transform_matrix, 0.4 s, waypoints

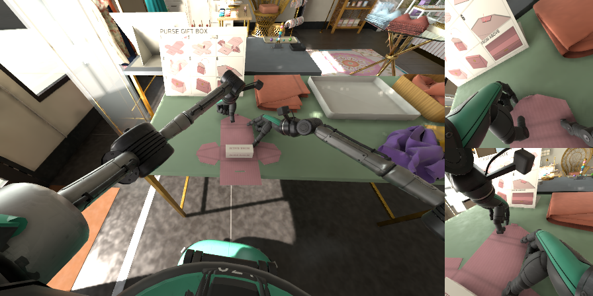R 577 -46 811, -12 67 -73, 98 18 0, 74, tips 14 -15 122, 15 103 124, 6 44 74, -10 41 66, -21 39 60. L 660 53 806, -18 -6 -98, -91 -37 19, 18, tips 17 -24 106, 17 -70 109, 6 -44 74, -10 -40 66, -21 -39 59. Base. Camera 141 11 1269, 60 9 -80, 13 -99 -2
right matrix: -0.128 0.984 -0.122 0.577 0.719 0.176 0.672 -0.046 0.683 -0.002 -0.730 0.811; gripper: 0.074; thumb: 0.014 -0.015 0.122; index: 0.015 0.103 0.124; middle: 0.006 0.044 0.074; ring: -0.010 0.041 0.066; little: -0.021 0.039 0.060
left matrix: 0.373 -0.911 -0.178 0.660 -0.928 -0.368 -0.065 0.053 -0.007 0.189 -0.982 0.806; gripper: 0.018; thumb: 0.017 -0.024 0.106; index: 0.017 -0.070 0.109; middle: 0.006 -0.044 0.074; ring: -0.010 -0.040 0.066; little: -0.021 -0.039 0.059
base: 0.000 0.000 0.000

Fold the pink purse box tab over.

right matrix: -0.122 0.984 -0.127 0.576 0.724 0.175 0.667 -0.046 0.679 -0.010 -0.734 0.801; gripper: 0.059; thumb: 0.009 -0.004 0.125; index: 0.011 0.109 0.121
left matrix: 0.368 -0.905 -0.215 0.653 -0.930 -0.361 -0.075 0.047 -0.010 0.227 -0.974 0.822; gripper: 0.012; thumb: 0.017 -0.024 0.107; index: 0.019 -0.058 0.103
